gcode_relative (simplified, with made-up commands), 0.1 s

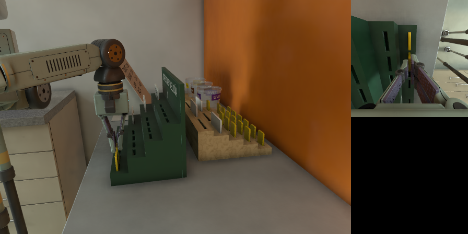R 427 -224 78, 0 0 -100, -95 32 0, 4. Base. Camera 268 -890 359, 44 85 -30, 88 -47 -4

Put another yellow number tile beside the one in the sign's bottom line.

G91 G1 X0.0 Y0.0 Z-3.1 A0.0 B0.0 C0.0 S0.0
